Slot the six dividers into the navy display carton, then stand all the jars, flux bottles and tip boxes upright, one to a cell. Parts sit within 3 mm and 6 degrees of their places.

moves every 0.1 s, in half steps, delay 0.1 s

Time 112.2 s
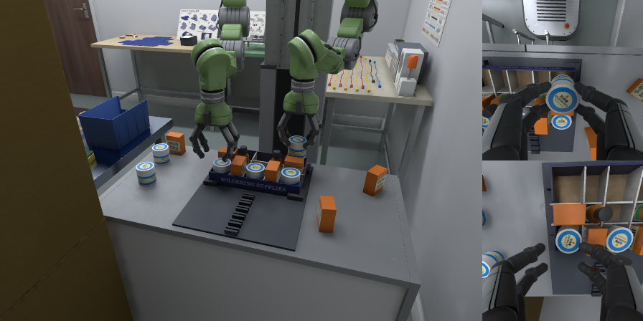C529 R479605447500600501596500472051t518466646i518533646m482533647r482467646e490556522 L541603459500600500596500471033t519525646i518475646m482475646r482525646e581554523

R378508506498502501500 L501506502
R375508505
R378510506
R382510506
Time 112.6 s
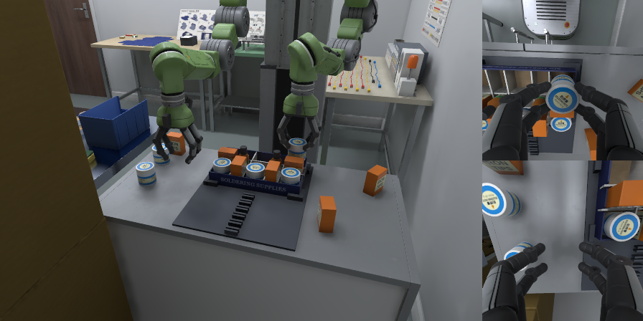C529 R454607448500600500596500471052t518466646i518533646m482534647r482466646e481555521 L541604459500600500596500472033t519525646i518475646m482475646r482525646e582555524

R398510506
R418508504
R444506503
R467506504498500501500
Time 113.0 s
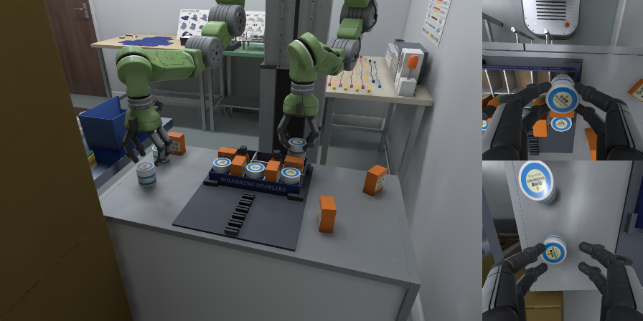C529 R434610448500600500596500471052t518466646i518533646m482534647r482466646e471551517 L541604459500600500596500472033t519525646i518475646m482475646r482525646e582555524

R486506504
R496504502
R501504502
hold
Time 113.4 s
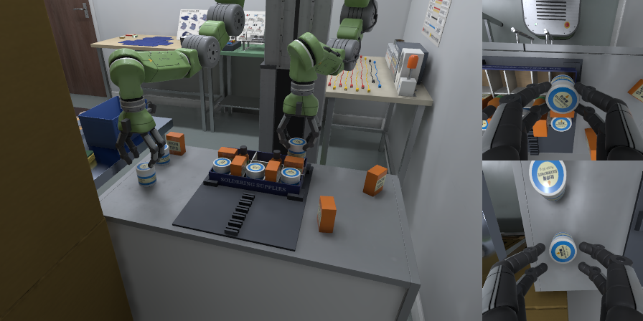C529 R431611449500600500596500471052t518466646i518533646m482534647r482466646e468551517 L541604460500600500596500472033t519525646i518475646m482475646r482525646e582555524

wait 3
R503498501
hold
R505498502
hold
hold
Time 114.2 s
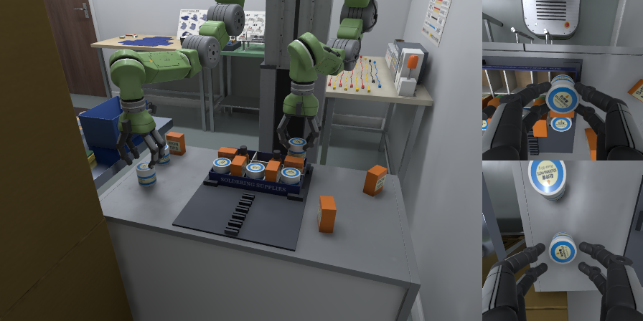C529 R431611449500600500596500471052t518466646i518533646m482534647r482466646e469551517 L541604460500600500596500472033t519525646i518475646m482475646r482525646e582555524

R501496502
R501498502 L501500502
R501504502 L501504502498502501500
R501514502502500499500t500502500i500498500m500497500r500503500 L502510504
